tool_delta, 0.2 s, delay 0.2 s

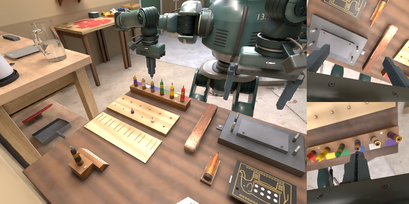R -23 323 632, 0 100 0, -83 0 56, 3. L 236 255 327, 0 100 0, -93 0 37, 110. Base. Camera 455, -3 61 79, 100 5 0

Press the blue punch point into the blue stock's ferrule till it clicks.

R500500505500500500497 L500500500
